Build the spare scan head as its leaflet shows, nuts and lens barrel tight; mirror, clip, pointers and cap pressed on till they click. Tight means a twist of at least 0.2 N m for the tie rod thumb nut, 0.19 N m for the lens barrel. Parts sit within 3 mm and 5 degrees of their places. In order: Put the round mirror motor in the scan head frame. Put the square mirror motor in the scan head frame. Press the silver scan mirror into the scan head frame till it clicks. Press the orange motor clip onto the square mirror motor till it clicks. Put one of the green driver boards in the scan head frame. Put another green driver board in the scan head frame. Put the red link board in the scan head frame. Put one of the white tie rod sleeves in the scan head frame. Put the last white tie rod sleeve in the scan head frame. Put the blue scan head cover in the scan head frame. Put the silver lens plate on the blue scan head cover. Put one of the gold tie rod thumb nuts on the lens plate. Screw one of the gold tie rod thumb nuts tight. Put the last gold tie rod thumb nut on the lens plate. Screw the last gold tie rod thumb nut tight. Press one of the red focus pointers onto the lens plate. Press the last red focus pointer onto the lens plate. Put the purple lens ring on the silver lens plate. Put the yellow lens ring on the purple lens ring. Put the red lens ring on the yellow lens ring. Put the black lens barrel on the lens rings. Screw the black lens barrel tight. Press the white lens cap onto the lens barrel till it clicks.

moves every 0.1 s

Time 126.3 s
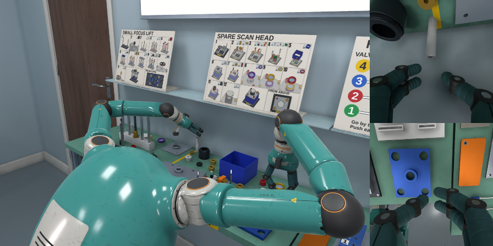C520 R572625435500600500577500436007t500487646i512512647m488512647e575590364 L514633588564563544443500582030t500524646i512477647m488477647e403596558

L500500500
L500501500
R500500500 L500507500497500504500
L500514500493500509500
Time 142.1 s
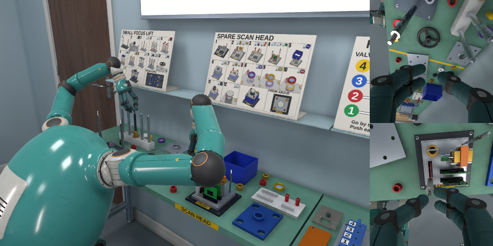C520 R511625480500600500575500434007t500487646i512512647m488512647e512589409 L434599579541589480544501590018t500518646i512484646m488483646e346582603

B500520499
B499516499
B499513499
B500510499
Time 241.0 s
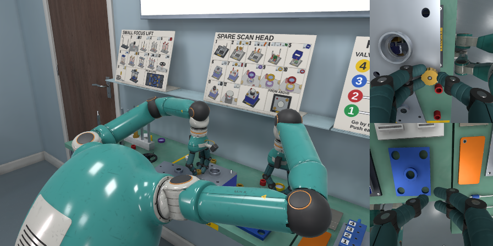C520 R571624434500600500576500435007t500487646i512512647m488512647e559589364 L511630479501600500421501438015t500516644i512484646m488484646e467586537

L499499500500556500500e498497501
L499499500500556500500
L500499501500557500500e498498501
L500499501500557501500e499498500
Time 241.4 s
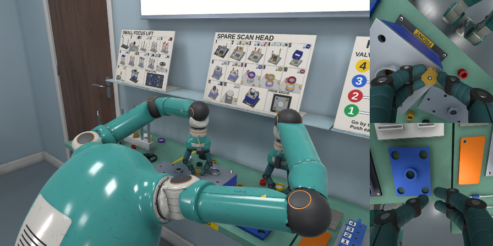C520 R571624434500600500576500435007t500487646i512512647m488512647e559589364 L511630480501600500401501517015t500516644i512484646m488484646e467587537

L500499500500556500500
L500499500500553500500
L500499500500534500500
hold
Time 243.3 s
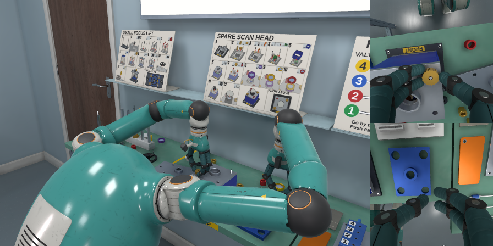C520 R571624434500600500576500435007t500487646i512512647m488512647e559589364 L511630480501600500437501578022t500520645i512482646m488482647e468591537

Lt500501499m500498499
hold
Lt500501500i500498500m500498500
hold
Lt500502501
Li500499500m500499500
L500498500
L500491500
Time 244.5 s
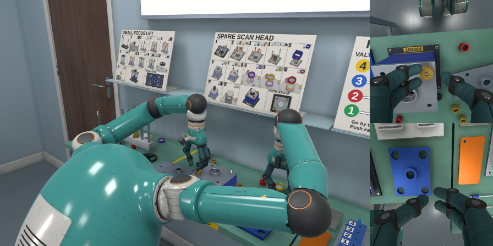C520 R571624434500600500576500435007t500487646i512512647m488512647e559589364 L508623480501600500431501572028t500523645i512478647m488478646e466587538

L465495505500476500500
L460496507500473501500
L460496509500471501500e470485518
L463496512500470501500e468485517
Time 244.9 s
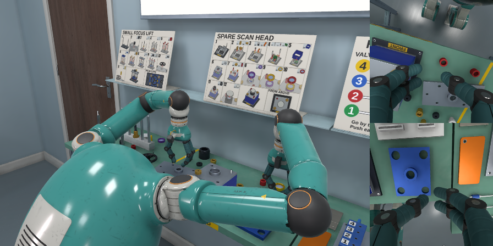C520 R571624434500600500576500435007t500487646i512512647m488512647e559589364 L492621483501600500409501541028t500523645i512478647m488478646e456582546

L465496515500470501500
L468496519500470501500
L471496522500470501500
L473495524500470501500
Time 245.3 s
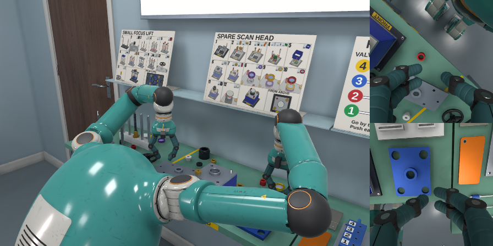C520 R571624434500600500576500435007t500487646i512512647m488512647e559589364 L478620491501600500400501497028t500523645i512478647m488478646e441578553

L475495526500470500500e455494514
L477496529500470500500e453496512
L478496531500471501500e454500510
L480496532500471501500e456502507
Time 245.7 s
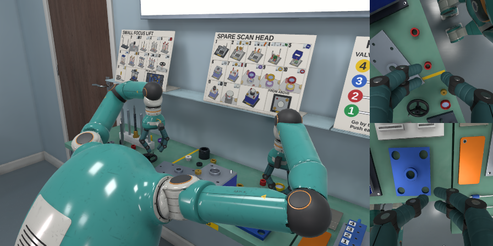C520 R571624434500600500576500435007t500487646i512512647m488512647e559589364 L468618504500600500411500454028t500523645i512478647m488478646e421577559

L482496531500472500500e459504505
L485497526500477500500e466503502
L489498520500483501500
L495498511500490501500
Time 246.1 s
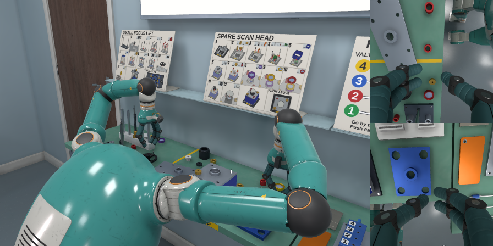C520 R571624434500600500576500435007t500487646i512512647m488512647e559589364 L461617515500600499432500426028t500523645i512478647m488478646e406578560

hold
L500500500
hold
hold
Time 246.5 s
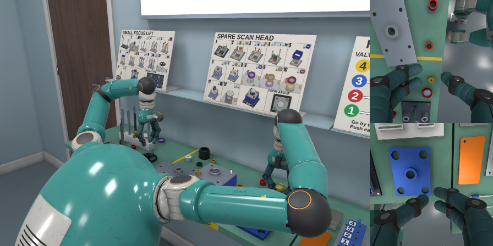C520 R571624434500600500576500435007t500487646i512512647m488512647e559589364 L461616516500600499435499424028t500523645i512478647m488478646e405579560

B500497500
B500493500
B500487500
B500482499
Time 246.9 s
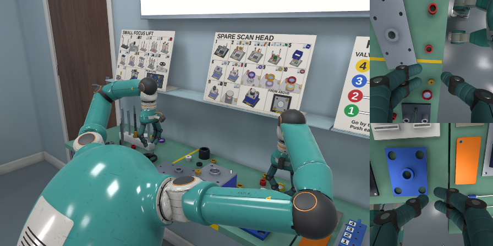C520 R574624432500600500576500435007t500487646i512512647m488512647e561589362 L463616514500600499435499424028t500523645i512478647m488478646e407579559

B499477499
B499473499
B499469500
B500467500
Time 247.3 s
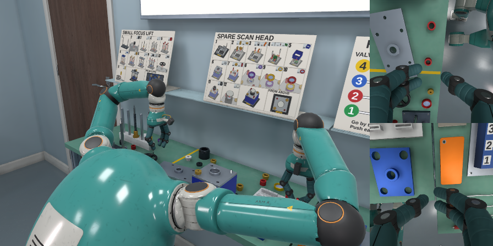C520 R583624423500600500576500435007t500487646i512512647m488512647e569589355 L473616505500600499434500424028t500523645i512478647m488478646e416579551

B500465499
B499464499
B499463499
B499464499
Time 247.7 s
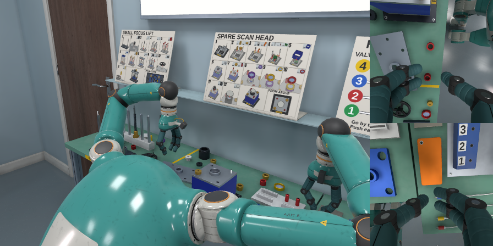C520 R595624412500600500576500435007t500487646i512512647m488512647e581589344 L485616495500600500434500425028t500523645i512478647m488478646e428578541

B500465499
B500467500
B500470500
B499473499
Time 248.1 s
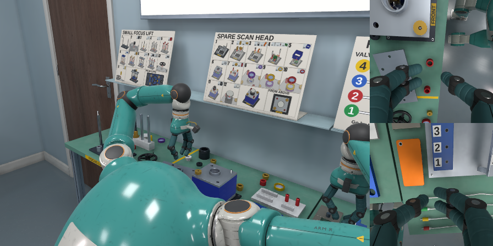C520 R606624403500600500576500434007t500487646i512512647m488512647e592589335 L495616486500600500434499425028t500523645i512478647m488478646e439578532

B499477499
B500482500
B500487500
B500492500
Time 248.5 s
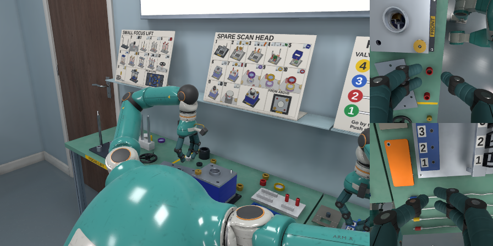C520 R611624398500600500575500434007t500487646i512512647m488512647e598589329 L501616481500600500434499425028t500523645i512478647m488478646e445578526

hold
hold
hold
hold
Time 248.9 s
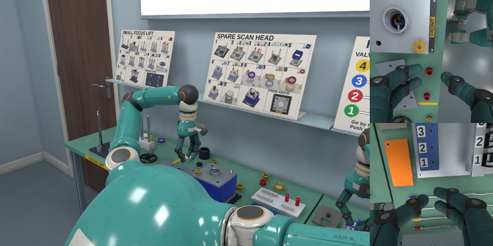C520 R611624398500600500575500434007t500487646i512512647m488512647e598589328 L501616481500600500434499425028t500523645i512478647m488478646e446578526

hold
L495502504500493500500t500506500i500494500m500494500
L489504509500486500500
L484505514500479500500
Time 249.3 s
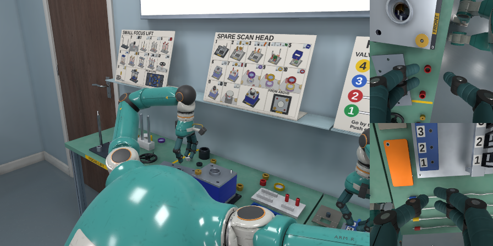C520 R611624398500600500575500434007t500487646i512512647m488512647e598589328 L498618483500600499445499416037t500528645i512474647m488474646e442579526

L481506516500474500500
L479507518500471500500
L479508518500471500500
L478507518501471501500
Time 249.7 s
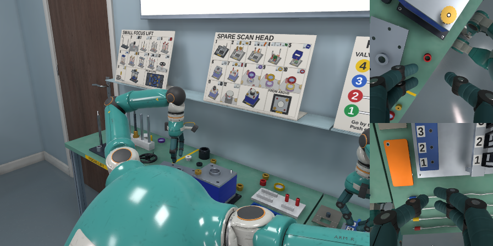C520 R611624398500600500575500434007t500487646i512512647m488512647e598589328 L489621491500600499485499401039t500529645i512472647m488472646e427583524

L478506518501470501500
L479505519500470500500
L479505519500471500500
L478504519500471500500
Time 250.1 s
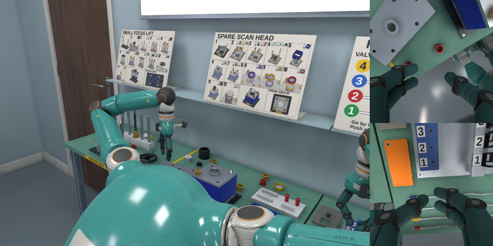C520 R611624398500600500575500434007t500487646i512512647m488512647e598589328 L480623499500600499529499404040t500529645i512472647m488472646e413586520

L478503518501471501500
L479501518501471501500
L479501518500471500500
L479502519500470500500
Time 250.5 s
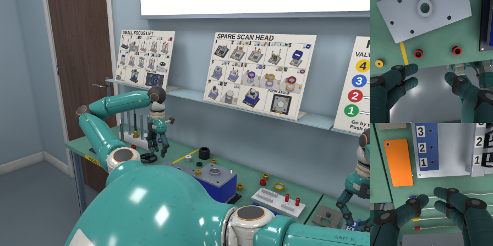C520 R611624398500600500575500434007t500487646i512512647m488512647e598589328 L470624507501600500567499426040t500529645i512472647m488472646e401589513

L479504519500470500500
L479506518500471501500e480507485
L478508518501471501500
L479511518501471500500
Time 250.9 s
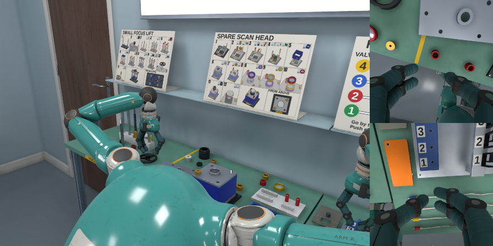C520 R611624398500600500575500434007t500487646i512512647m488512647e598589328 L461627515500600500592500462040t500529645i512472647m488472646e392592506

L478515518500471500500
L479519519500471500500
L479522519500471501500
L478524518500471501500e487504483
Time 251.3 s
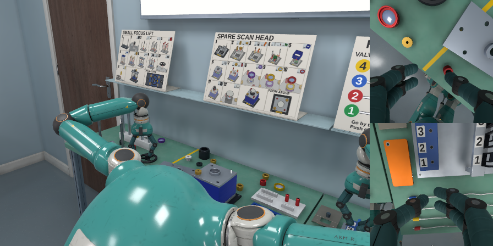C520 R611624398500600500575500434007t500487646i512512647m488512647e598589328 L452635523500600499600500505040t500529645i512472647m488472646e385593498

L478525518501471500500e489505484
L479526518501471500500
L480526517500472500500
L483522515500477500500
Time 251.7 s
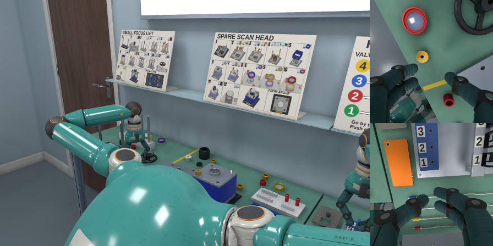C520 R611624398500600500575500434007t500487646i512512647m488512647e598589328 L444645530500600500591500541040t500529645i512472647m488472646e381594492

L487516511501483501500
L493509506501490501500
L498503502
hold
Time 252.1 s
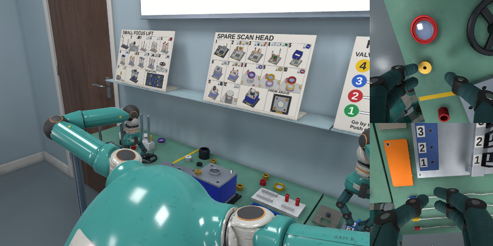C520 R611624398500600500575500434007t500487646i512512647m488512647e598589328 L440649533500600500583500556040t500529645i512472647m488472646e380593490

hold
L498508498
L497516497
L496517497
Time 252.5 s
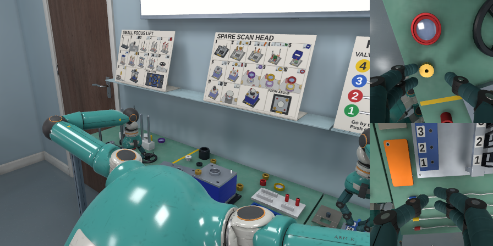C520 R611624398500600500575500434007t500487646i512512647m488512647e598589328 L440654533500600500583500556040t500529645i512472647m488472646e380593489

L497514497e497502496
L497512498e498504498
L498509498499500499500
L499505499
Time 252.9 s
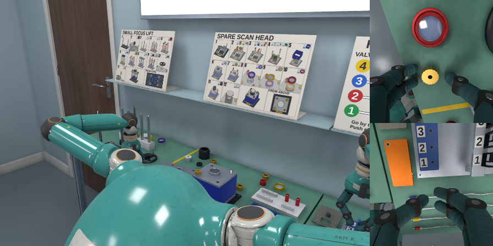C520 R611624398500600500575500434007t500487646i512512647m488512647e598589328 L439658532500600500583500556040t500529645i512472647m488472646e379593488

L500502500500500500500
L500501500
hold
Lt500496500i500504500m500504500
L500501501t500495500
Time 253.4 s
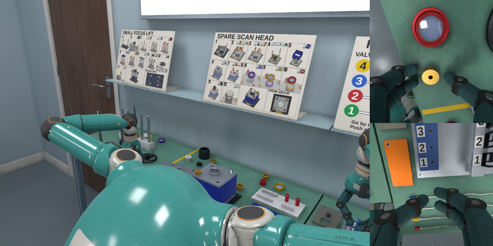C520 R611624398500600500575500434007t500487646i512512647m488512647e598589328 L438658532500600500583500556037t500527645i512473646m488474646e379593488

L499501502m500504500
Lt500495500i500504500m500504500
Lt500495500i500504500m500504500
Lt500495500i500504500m500504500
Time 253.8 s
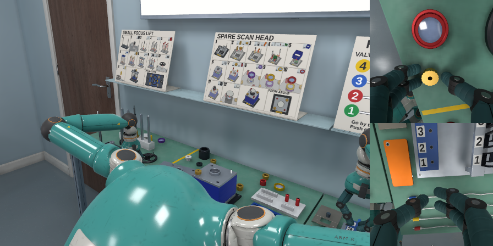C520 R611624398500600500575500434007t500487646i512512647m488512647e598589328 L438658532500600500583500556028t500522646i512477646m488479646e379593488

L500501500t500495500i500504500m500504500
Lt500495500i500504500m500504500
Lt500495500i500504500m500504500
Lt500494499i500504500m500504500
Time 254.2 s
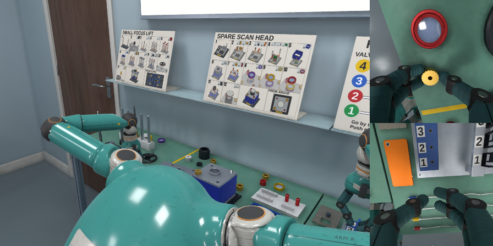C520 R611624398500600500575500434007t500487646i512512647m488512647e598589328 L438658532501600500583499556021t500519646i512482646m488482647e379593488

Lt500499499i500504500m500499500
Li500504500m500499500
Lt500496499i500501500m500503499
Lt500490497i500503499m500507498
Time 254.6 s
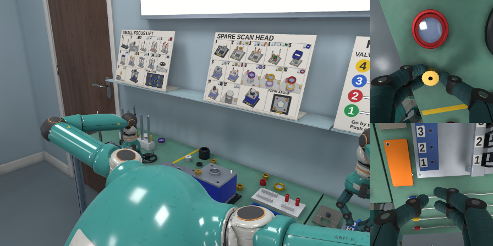C520 R611624398500600500575500434007t500487646i512512647m488512647e598589328 L438658532500600500583500556019t500519646i512484646m488482647e379593488

L500500500t500486495i500507497m500510497
L503494498500499500500t500486495i500508497m500510497
L509486496500498500500m500511496
L519477492500496500500i500509497
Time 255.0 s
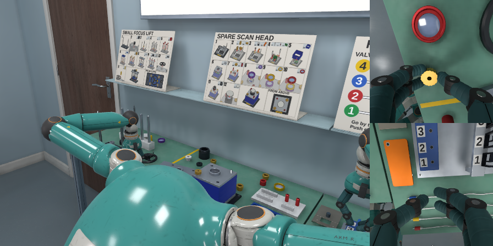C520 R611624398500600500575500434007t500487646i512512647m488512647e598589328 L441654531500600500582500558016t500516645i512484646m488483646e379593488

L528471487500494500500
L535467484500493500500
L540464482500492500500
L543462481500491500500
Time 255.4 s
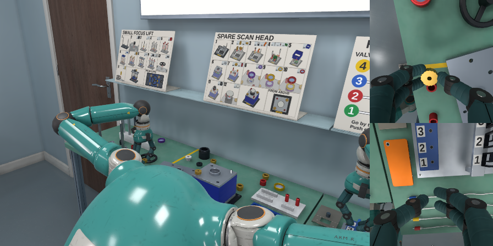C520 R611624398500600500575500434007t500487646i512512647m488512647e598589328 L456640523500600501575499566016t500516645i512484646m488483646e385592497

L545463481500491500500
L547468481499490500500
L549474480499489500500
L552481478500489500500e553492537
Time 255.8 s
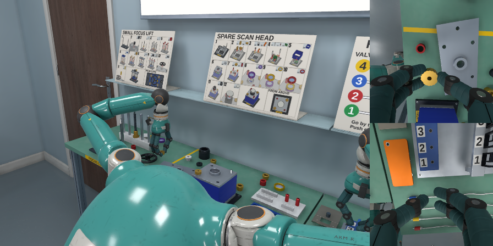C520 R611624398500600500575500434007t500487646i512512647m488512647e598589328 L474628516501600501566499576016t500516645i512484646m488483646e403590514

L554487477501489499500
L555492477501488499500
L555497476500488499500
L555498475500488500500e562489514
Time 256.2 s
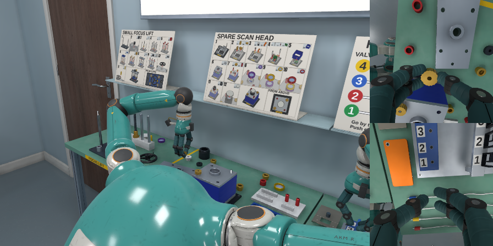C520 R611624398500600500575500434007t500487646i512512647m488512647e598589328 L501624504501600502550498586016t500516645i512484646m488483646e429586526

L554498475500488500500e562486506
L554496475501488499500
L554495474501488499500
L554494474501488499500
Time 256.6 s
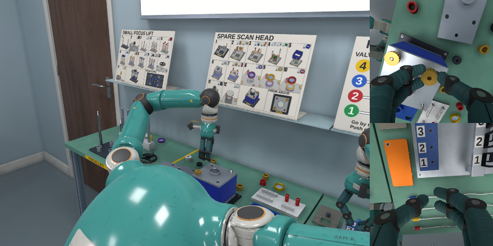C520 R611624398500600500575500434007t500487646i512512647m488512647e598589328 L524622493501600503534497594016t500516645i512484646m488483646e457580526

L552494475500489499500
L545495478500490499500
L536498483501492499500
L524506489501495499500
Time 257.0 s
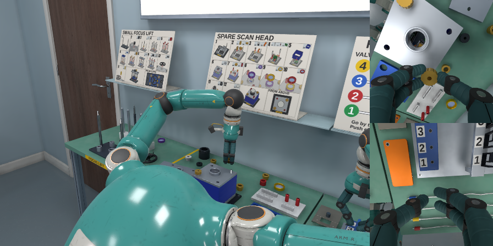C520 R611624398500600500575500434007t500487646i512512647m488512647e598589328 L542621484501600504521496598016t500516645i512484646m488483646e478577519

L513514494500497499500
L505512498
hold
hold
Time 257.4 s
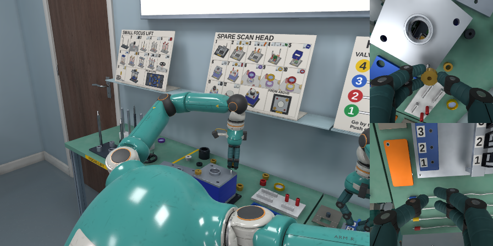C520 R611624398500600500576500434007t500487646i512512647m488512647e598589328 L544624483501600503519496598016t500516645i512484646m488483646e481579519

Lt500489496
L500500500
L499502500
L497504499499500499500
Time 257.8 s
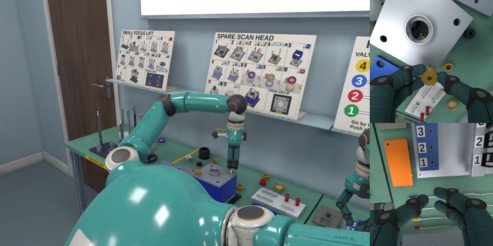C520 R611624398500600500575500434007t500487646i512512647m488512647e598589328 L544625483502600503519496598016t500517645i512484646m488483646e481579519

L497504499
L497504499
L498505500
L499505500
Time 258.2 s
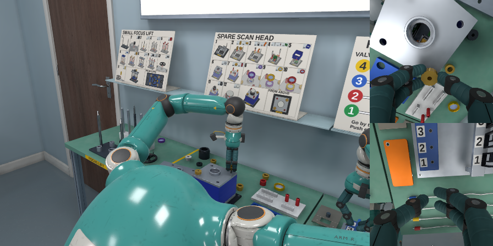C520 R611624398500600500575500434007t500487646i512512647m488512647e598589328 L543627483502600503519497598016t500517645i512484646m488483646e480580520

L500505500
L500506500
L500506500
L500505500
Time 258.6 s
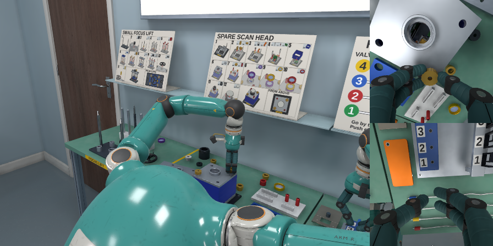C520 R611624398500600500575500434007t500487646i512512647m488512647e598589328 L543629483502600503519497598016t500517645i512485646m488483646e480581520

hold
hold
L500500500
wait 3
L500501500500502500500t500490496i500507497m500509497
L501502500499508501500t500496499i500503499m500504499
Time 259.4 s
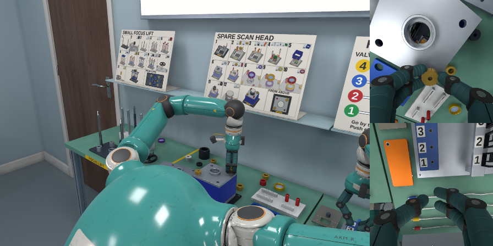C520 R611624398500600500575500434007t500487646i512512647m488512647e598589328 L543629483502600502520497598016t500517645i512485646m488484646e480581520

L501502500499525501500t500499500i500501500m500501500
L501502499499542501500t500499500i500501500
L501502499499552502500i500501500
L502502499499556502500
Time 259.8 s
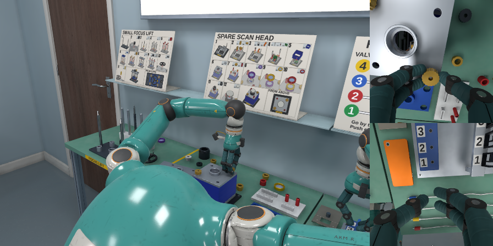C520 R611624398500600500575500434007t500487646i512512647m488512647e598589328 L543630483501600500567499574018t500519646i512484646m488483646e481585521

L502501499500558501500e506510501
L501501499500557500500
L500501499500558500500t500497499i500503499e500500500
L500501499500557500500i500504499e499496499
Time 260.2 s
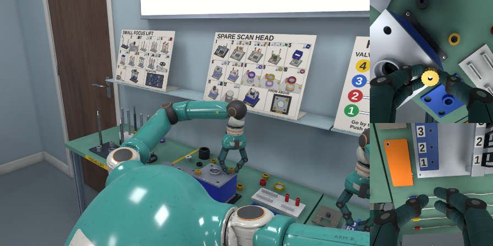C520 R611624398500600500575500434007t500487646i512512647m488512647e598589328 L544630482500600500600500499018t500518646i512483646m488483646e483588521

L500500498500557500500t500497499
L500500499499557500500i500505499e500500500
L500500499499558500500t500496499
L500500499500557500500i500506498e501504501
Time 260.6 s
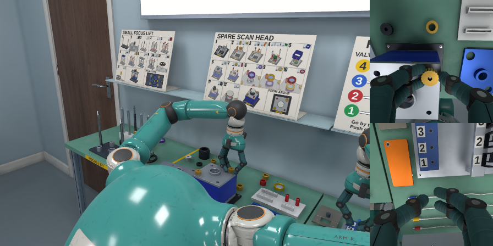C520 R611624398500600500575500434007t500487646i512512647m488512647e598589328 L543630482500600500565500424018t500518646i512483647m488483646e483588521

L500501499500557500500e498497500
L499500499499557500500t500496498m500502499
L499500499499558500500i500507498e500503501
L500500500499558500500e498497500
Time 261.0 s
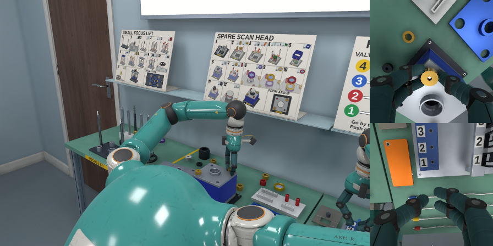C520 R611624398500600500575500434007t500487646i512512647m488512647e598589328 L543630482500600500497500400018t500517646i512483646m488483646e483589522

L499500500500557500500
L499500500500557500500i500508497m500503499e500503501
L500500500499557500500t500495498e499499500
L500500500499557500500t500495499
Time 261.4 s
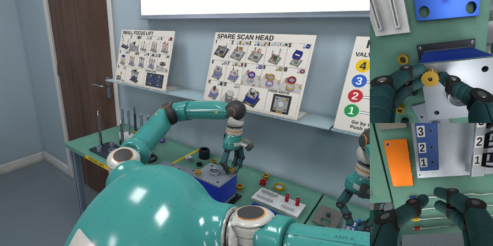C520 R611624398500600500575500434007t500487646i512512647m488512647e598589328 L543630482500600500423500436017t500518645i512484646m488483646e483588522

L499500500500558500500t500497499i500503499m500501500e502506501
L500500500500558500500t500495499m500502500
L500500500500557500500t500494498i500504499m500503499
L500500500500553500500i500504499e503508501
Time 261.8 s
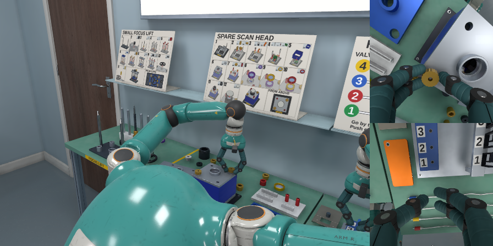C520 R611624398500600500575500434007t500487646i512512647m488512647e598589328 L543630482500600500403500525018t500518646i512484646m488483646e484592522

L500500500500534500500t500495498i500503499m500502499
L500500499500513500500
hold
hold
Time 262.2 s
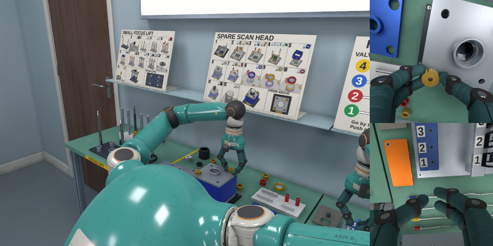C520 R611624398500600500575500434007t500487646i512512647m488512647e598589328 L543630482500600500416500554018t500518645i512484646m488483646e484593522

L500499499500497500500t500496499
L500499499500492500500t500499500i500501500m500501500
L500499499500475500500t500501500i500499500m500499500
L500499499500456500500t500502500i500497500m500498500
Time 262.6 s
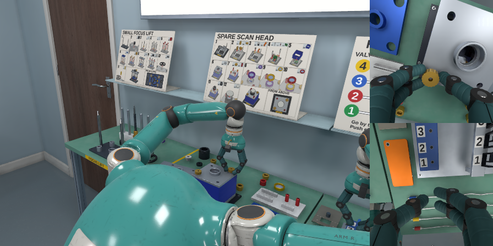C520 R611624398500600500575500434007t500487646i512512647m488512647e598589328 L543630482500600500411500546018t500519646i512484646m488483646e484592522

L500499499500446500500m500498500e497489498
L500499500500443500500
L500499500500442500500
L500500499500441500500t500501500e496486497
